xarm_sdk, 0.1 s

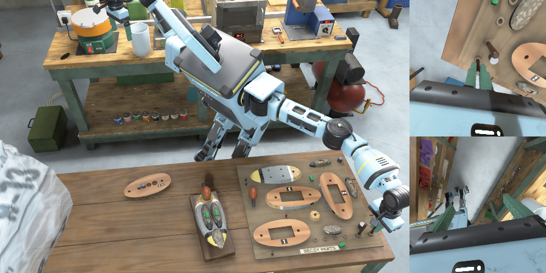R 308 -392 444, 0 0 -100, 0 -100 0, 110. L 112 874 70, 0 0 -100, -38 -92 0, 9. Base. Camera 965 854 1221, -46 -49 -74, -72 69 -1
right.set_servo_cartesian([307.8, -392.2, 444.2, -180.0, 0.1, 0.1])
right.set_gripper_position(850)
left.set_servo_cartesian([112.4, 873.7, 69.9, 179.9, 0.3, -22.4])
left.set_gripper_position(67)
base.move(0.0, 0.0, 0.0)

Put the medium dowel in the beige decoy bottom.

right.set_servo_cartesian([307.8, -392.1, 444.4, -180.0, 0.1, 0.1])
left.set_servo_cartesian([112.4, 873.7, 77.9, 179.9, 0.3, -22.4])
left.set_gripper_position(0)
